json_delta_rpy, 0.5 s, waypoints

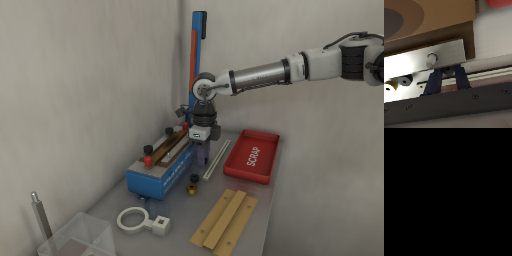R 779 -79 15, 0 0 -100, 37 -93 0, 24. Base. Camera 345 405 428, 64 -64 -43, -71 -71 0

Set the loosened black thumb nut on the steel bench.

{"arm": {"position": {"x": 0.0, "y": -0.6, "z": 4.4}, "rotation": {"roll": 0.0, "pitch": 0.0, "yaw": 0.5}, "grip": 0.35}}
